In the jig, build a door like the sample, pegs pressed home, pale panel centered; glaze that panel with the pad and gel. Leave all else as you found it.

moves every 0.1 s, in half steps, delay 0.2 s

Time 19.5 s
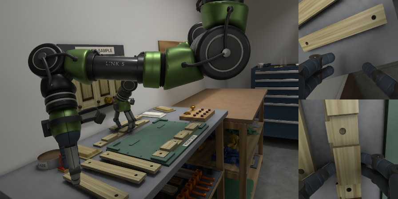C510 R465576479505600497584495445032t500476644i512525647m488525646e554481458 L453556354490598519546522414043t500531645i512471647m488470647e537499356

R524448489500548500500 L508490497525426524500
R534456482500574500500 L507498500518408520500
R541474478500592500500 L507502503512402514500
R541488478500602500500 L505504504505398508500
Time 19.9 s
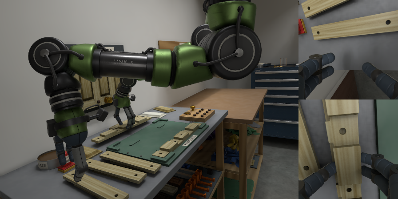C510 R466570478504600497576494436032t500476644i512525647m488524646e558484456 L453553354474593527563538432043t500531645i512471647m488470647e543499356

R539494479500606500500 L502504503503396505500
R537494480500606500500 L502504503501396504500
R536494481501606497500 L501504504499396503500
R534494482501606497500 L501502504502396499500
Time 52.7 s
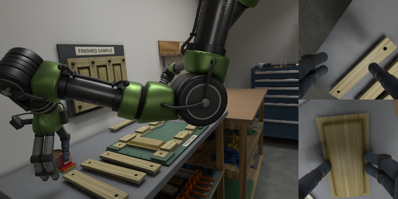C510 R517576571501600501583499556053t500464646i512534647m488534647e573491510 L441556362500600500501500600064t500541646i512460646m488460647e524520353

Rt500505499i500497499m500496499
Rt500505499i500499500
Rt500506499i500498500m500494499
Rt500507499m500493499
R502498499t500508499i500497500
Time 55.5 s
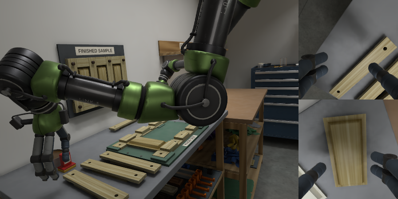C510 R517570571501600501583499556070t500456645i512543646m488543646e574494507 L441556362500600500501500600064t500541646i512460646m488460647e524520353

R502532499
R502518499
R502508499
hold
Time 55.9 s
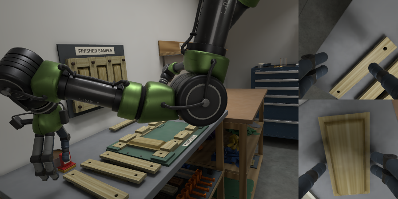C510 R517575571501600500583499556070t500456645i512543646m488543646e573491509 L441556362500600500501500600064t500541646i512460646m488460647e524520353

hold
hold
Rt500509500i500492500m500491500
Rt500512500i500488500m500488500
Rt500512500i500488500m500488500
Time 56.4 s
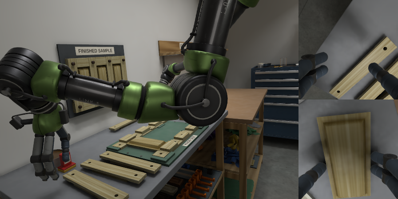C510 R517576571501600501583499556068t500457645i512542647m488542646e572490510 L441556362500600500501500600064t500541646i512460646m488460647e524520353

Rt500507499i500495499m500495499
Rt500520495i500485497m500485497
Rt500533488i500474493m500474493
Rt500537485i500470491m500470491
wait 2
R503488498
R503474493
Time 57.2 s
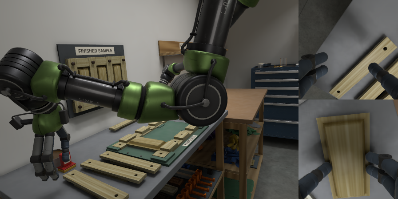C510 R517576571501600501583499556053t500465645i512536647m488536647e572490510 L441556362500600500501500600064t500541646i512460646m488460647e524520353

R502458470501496502500
R504450437500492500500
R506456396500488500500
R506468364500484500500
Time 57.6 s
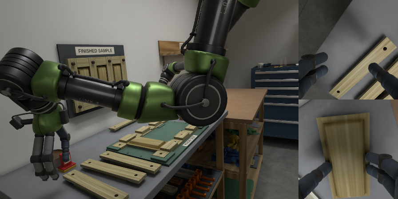C510 R517573570501600501583499556053t500465645i512536647m488536647e574494507 L441556362500600500501500600064t500541646i512460646m488460647e524520353

R508482344500482500500
R509488339500480500500
R509490339499480498500
R509490339497480499500
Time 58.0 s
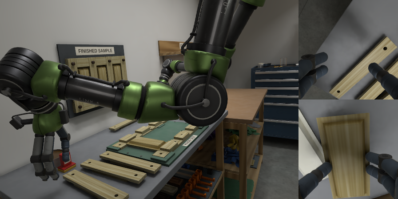C510 R518567549501600502578499563053t500465645i512536647m488536647e581510489 L441556362500600500501500600064t500541646i512460646m488460647e524520353

R507490340497482499500 L502498499
R509490339497482499500
R510490340499480498500
R510490340498480501500
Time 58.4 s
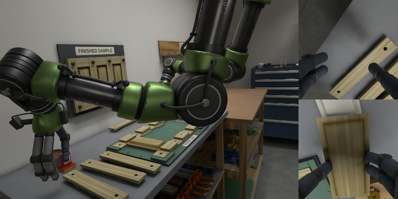C510 R519565518501600502569498572053t500465645i512536647m488536647e591520466 L441556362500600500501500600064t500541646i512460646m488460647e524520353

R509492343498480501500
R508498349498482501500
R506512379497486499500
R504526416497490499500
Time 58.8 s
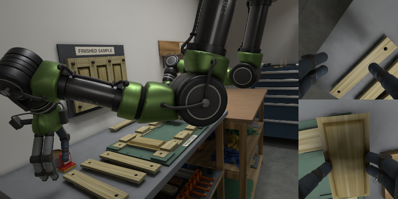C510 R520563493501600502561498579053t500465645i512536647m488536647e599523456 L441556361500600500501500600064t500541646i512460646m488460647e524520353

R504526455
R502516482
hold
hold
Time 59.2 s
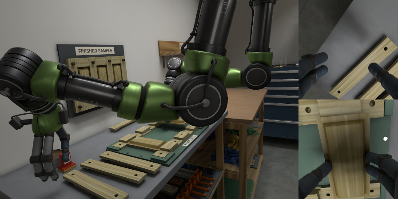C510 R521567475501600501555498583053t500465645i512536647m488536647e606523450 L441556361500600500501500600064t500541646i512460646m488460647e524520353

hold
hold
hold
R501500502
hold
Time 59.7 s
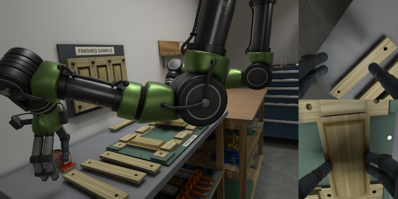C510 R521567475501600501555499583053t500465645i512536647m488536647e606523450 L441556361500600500501500600064t500541646i512460646m488460647e524520353

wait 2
R503500501
R503502501
R503506501501500502500
R503510501
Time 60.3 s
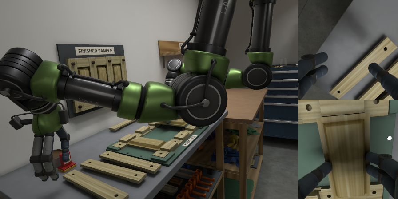C510 R521568476501600501555499583053t500465645i512536647m488536647e606523450 L441556361500600500501500600064t500541646i512460646m488460647e524520353

R503512501
R503514501
R503514501
R503514501
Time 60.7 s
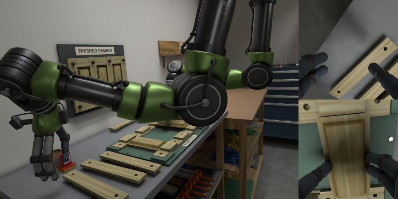C510 R521570476501600501555499583053t500465645i512536647m488536647e606523450 L441556361500600500501500600064t500541646i512460646m488460647e524520353

R503512501
R502512499
R502508499
hold
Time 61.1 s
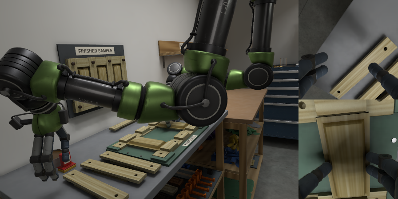C510 R521572476501600501555499583053t500465645i512536647m488536647e607523450 L440556361500600500501500600064t500541646i512460646m488460647e524520353

R503504501500500500500
hold
hold
R503498501
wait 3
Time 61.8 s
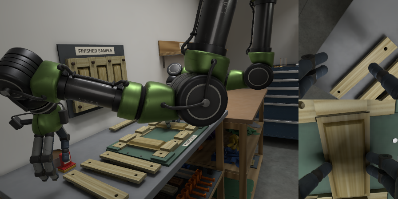C510 R521573476501600501555498583053t500465645i512536647m488536647e607523450 L441556361500600500501500600064t500541646i512460646m488460647e524520353

R502500499t500536486i500470492
Rt500527492i500478495m500477495
Rt500509499i500492499m500492499
Rt500495501i500503500m500503500
Rt500493501i500504500m500504500
Rt500492501i500505500m500505500
Rt500492500i500503500m500503500
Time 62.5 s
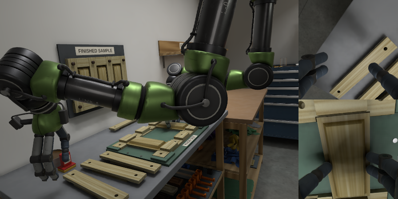C510 R521572476501600501555498583054t500465645i512536647m488536647e607523450 L441556361500600500501500600064t500541646i512460646m488460647e524520353

hold
R503496501
R503482501t500501500 L501498502
R500468507t500503500 L499498503
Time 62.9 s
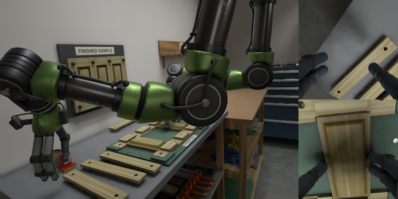C510 R521573476501600501555498583067t500456645i512540647m488540647e607523450 L440556361500600500501500600064t500541646i512460646m488460647e524520353

R489464538
R475468579
R463480615500498500500
R456490637
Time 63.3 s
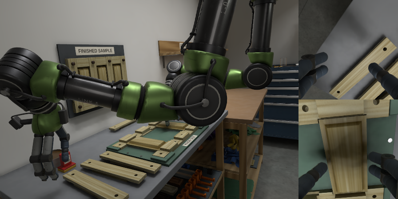C510 R520569477501600501555498583065t500458645i512540647m488540647e605523451 L440556362500600500501500600064t500541646i512460646m488460647e523520353

R454498645
R454500648500498500500 L503498501
R454498645
R454498645503496501500
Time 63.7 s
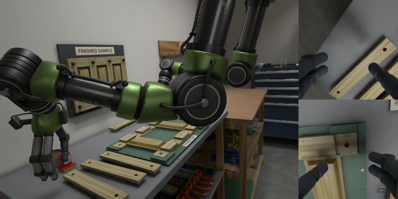C510 R512567502501600501554499584064t500459645i512540647m488540647e587519466 L440556362500600500501500600064t500541646i512460646m488460647e523520353

R455498642
R456502637
R464510612
R475518579501498502500
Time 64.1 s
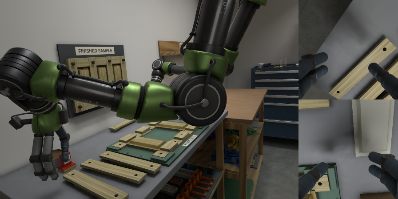C510 R504567525501600501553499585064t500459645i512540647m488540647e576512480 L440556362500600500501500600064t500541646i512460646m488460647e524520353

R489516541
R498508516
hold
R502498499
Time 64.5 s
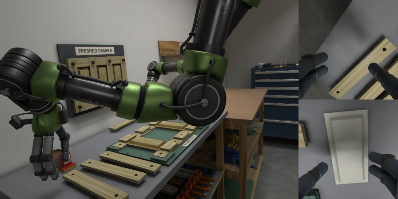C510 R499569541501600501552499585064t500459645i512540647m488540647e567501493 L440556362500600500501500600064t500541646i512460646m488460647e524520353

hold
R500502500t500497500i500503500m500503500
R498514501500502500500
R497528502
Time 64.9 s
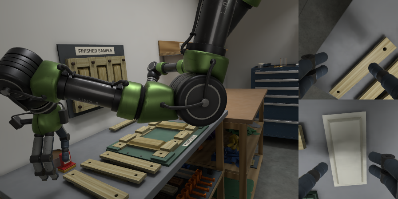C510 R499570541500600502552499585064t500459645i512540647m488540647e567500493 L440556362500600500501500600064t500541646i512460646m488460647e524520353

R497534502
R498530501
R502518499
R502508499500500500500
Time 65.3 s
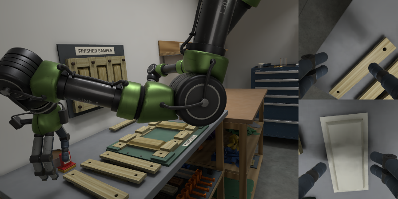C510 R498574542501600501553499585069t500456645i512543647m488543647e565498495 L440556362500600500501500600064t500541646i512460646m488460647e524520353

hold
hold
hold
R502496499t500504500i500496500m500496500
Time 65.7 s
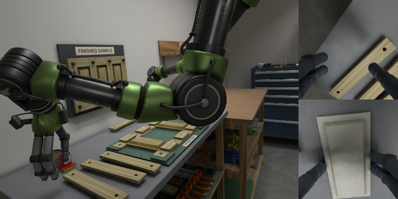C510 R498576542501600501553498585069t500456645i512543647m488543647e564498496 L440556362500600500501500600064t500541646i512460646m488460647e524520353

R502494499t500512500i500488500m500488500
Rt500512500i500488500m500488500
Rt500504500i500497500m500497500
Rt500515497i500489498m500489498
Rt500529490i500478494m500478494
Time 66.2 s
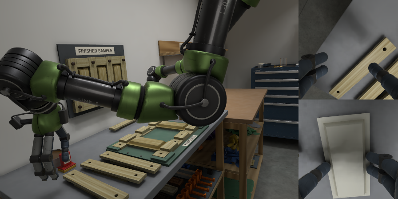C510 R498576542501600501553498585054t500464646i512535647m488535647e564498496 L440556362500600500501500600064t500541646i512460646m488460647e524520353

Rt500538485i500470491m500470491
hold
Rt500537485
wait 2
R502488499
R502474496
R504450481
R506432458
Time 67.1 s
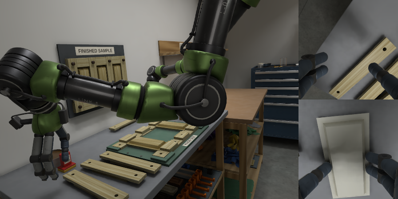C510 R498576542501600501553498585053t500465645i512536647m488536647e565498495 L440556362500600500501500600064t500541646i512460646m488460647e524520353

R510438417500502500500
R515458380
R517480355499502498500
R518490345
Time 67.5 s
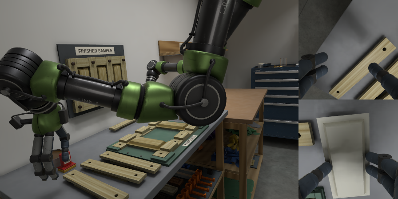C510 R498566536500600502553498585053t500465645i512536647m488536647e569504489 L440556362500600500501500600064t500541646i512460646m488460647e524520353

R516494346
R516496346497502499500
R517496348
R519496346
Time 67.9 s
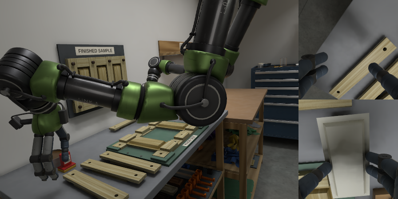C510 R501563507501600502554498584053t500465645i512536647m488536647e581517468 L440556362500600500501500600064t500541646i512460646m488460647e524520353

R517496348500502500500
R517496348
R517500350
R516504358498502501500
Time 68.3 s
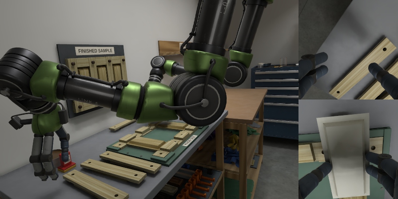C510 R504563480501600502555498584053t500465645i512536647m488536647e591521456 L440556362500600500501500600064t500541646i512460646m488460647e524520353

R513518389
R511528426
R507526464
hold
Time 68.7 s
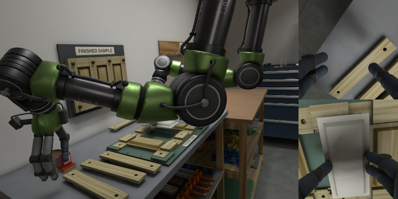C510 R506564458501600502556498583053t500465645i512536647m488536647e597523451 L440556362500600500501500600064t500541646i512460646m488460647e523520353

hold
hold
hold
R502502499
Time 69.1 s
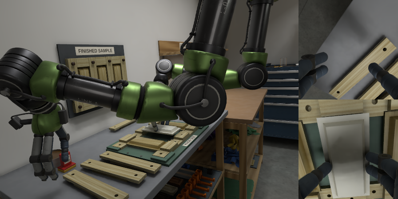C510 R506567454501600501556498583053t500465645i512536647m488536647e599523451 L440556362500600500501500600064t500541646i512460646m488460647e523520353

R502506499
R502510499
R502512499
R503512501
R503512501
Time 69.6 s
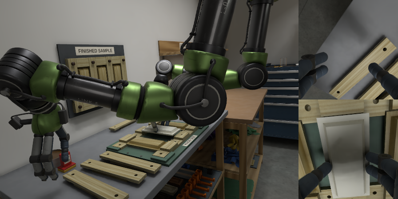C510 R506568453501600501556498583053t500465645i512536647m488536647e600523450 L440556362500600500501500600064t500541646i512460646m488460647e523520353

R503512501
R503512501
R503514501
R503512501
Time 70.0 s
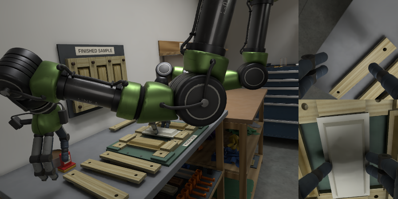C510 R506571453501600501556498583053t500465645i512536647m488536647e600523450 L440556362500600500501500600064t500541646i512460646m488460647e523520353

hold
hold
R503504501500500500500
Lt500503501i500497501m500497501
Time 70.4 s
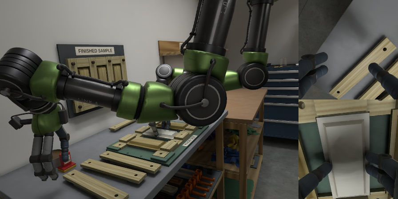C510 R506572453501600501556498583053t500465645i512536647m488536647e600523450 L440556362500600500501500600064t500541646i512460646m488460647e523520353

Lt500512502i500488502m500488502
Lt500521502i500476502m500479502
Lt500527500i500474500m500476500
Lt500521498i500479498m500477498
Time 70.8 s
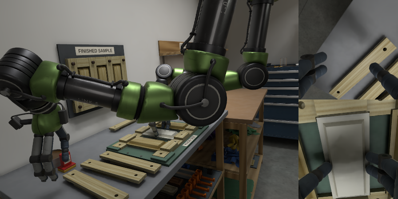C510 R506572453501600502556498583053t500465645i512536647m488536647e600523450 L440556362500600500501500600078t500548647i512453648m488453648e523520353

Lt500514497i500487497
Lm500492498
Lt500503499i500497499
R503498501500500500500 Li500499500
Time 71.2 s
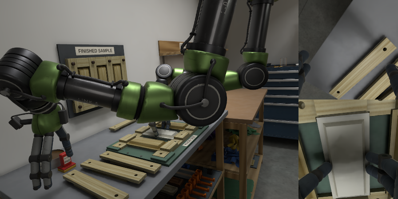C510 R506572453501600502556498583053t500465645i512536647m488536647e600523450 L440556362500600500501500600126t500573646i512428647m488428647e523520353

hold
hold
hold
hold
Rt500533488i500472492m500472492 L510492508496504501500t500491500i500509500m500508500
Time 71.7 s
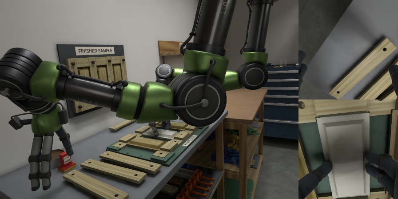C510 R506572453501600502556498583053t500465645i512536647m488536647e600523450 L440556362500600500501500600126t500575645i512426646m488426647e523520353

Rt500519495i500485496m500485496 L518490517493508500500t500487500i500512500m500512500
Rt500501500i500499499m500499499 L530496531488516500500t500488500i500511500m500511500
Rt500494501i500504500m500504500 L540508543487522502500t500489500i500511500m500511500
Rt500493501i500505500m500505500 L551520555485528503500t500488500i500511500m500511500
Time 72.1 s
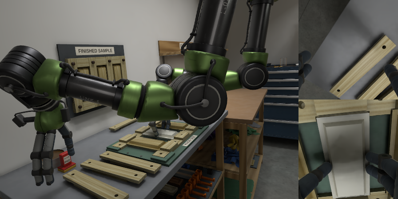C510 R506572453501600502556498583054t500465645i512536647m488536647e600523450 L442555364500600496505504600109t500563646i512437647m488437647e525520355

Rt500493500 L557526561485532503500t500488500i500511500m500511500
R502486499507500496500t500495500i500502500m500502500 L561530563491534501500t500489500i500511500m500511500
R503470501517498489500t500499500 L560532561496534501500t500488495i500511497m500511497
R510452508531484482500 L558534560502532499500t500488491i500511493m500511493
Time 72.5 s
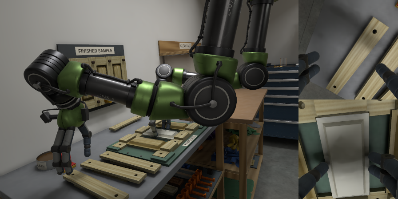C510 R506572454502600502556497583064t500459646i512540647m488540647e600523450 L450558373497599488521512597086t500551646i512448647m488448647e530522357

R523446521542466477500t500501500 L557534558506532498500t500487484i500512487m500512487
R540456539550444477500 L553534551509528496500t500489488i500512487m500512487
R554472553550428481500 L543532544511524495500t500497499i500502499m500502499
R563484564547416488500 L531528530513516494500t500489496i500508497m500509497
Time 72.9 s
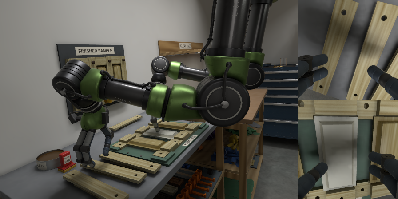C510 R509564457511596526539472588065t500458646i512540647m488540647e595522450 L461565384496599491542510590051t500534632i512466635m488466635e539523358

R568490568543412493500 L519524518514510493500t500499499i500501499m500501499
R573494571535408499500 L510516508511504495500t500491495i500508496m500508496
R577494576526404502500 Lt500503499i500500497m500500497
R579494580518402505500 L503500501
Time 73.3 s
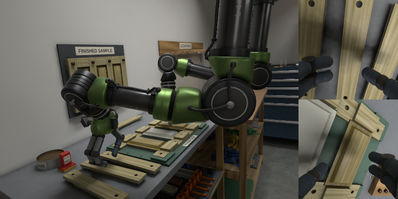C510 R519561468497586551497449586065t500458646i512540647m488540647e602523449 L465570388499600497549503587041t500528630i512470633m488470633e541523358

R581494583513402506500
R581492583511404505500 Lm500499499
R581492583507406503500
R581492583502410499500
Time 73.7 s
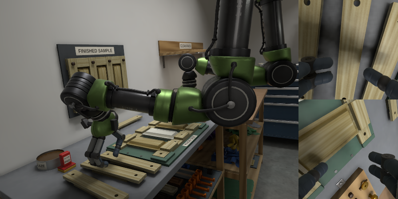C510 R533560484461580546449440561065t500458646i512540647m488540647e627521443 L465570389499600499549501587043t500530629i512470631m488471631e541523358

R585492585499412496500
R589492588499414496500
R595490593501414497500
R601492596502418499500
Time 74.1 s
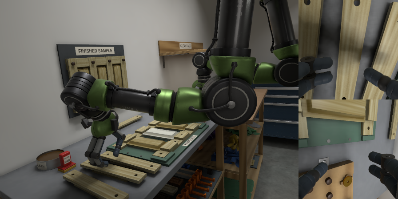C510 R546559496444580523426440531065t500458646i512540647m488540647e628520434 L465570389499600499549501587043t500531629i512470631m488471631e541523358

R609490596501422494500
R612490594504432488500
R610488588505444478500
R599490578511458462500
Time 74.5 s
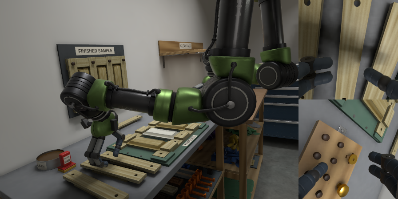C510 R563558512441581494420441492065t500458646i512540647m488540647e615522435 L465570389499600499549501587043t500531629i512470631m488471631e541523358

R580490560518472440500
R560490544525484429500
R548490533525492436500
R539492527520496454500
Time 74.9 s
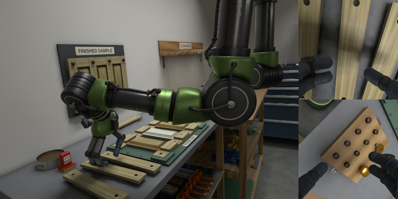C510 R580556524466593487413463468065t500458646i512540647m488540647e610523446 L465570389499600499549501587043t500531629i512470631m488471631e541523358

R527496518511498473500
R513498508
hold
hold
